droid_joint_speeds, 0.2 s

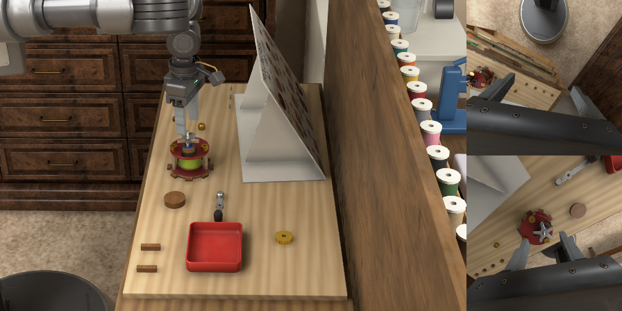R joints 102 34 -115 116 -70 1 23, 465 -240 1019, 0 0 -100, -54 -84 0, 58. L joints 112 8 -87 142 -76 18 -134, 307 77 1149, 0 0 -100, 0 100 0, 110. Torso joints 844. Base. Camera 243 -1721 1912, 18 82 -55, 98 -22 -1

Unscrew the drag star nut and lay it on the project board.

[-0.14, 0.02, 0.09, -0.05, -0.06, -0.08, 1.28, 0.47, 0.00, -0.01, 0.00, -0.01, 0.00, 0.00, 0.00, 0.00, 0.000, 0.000, 0.000, 0.00]
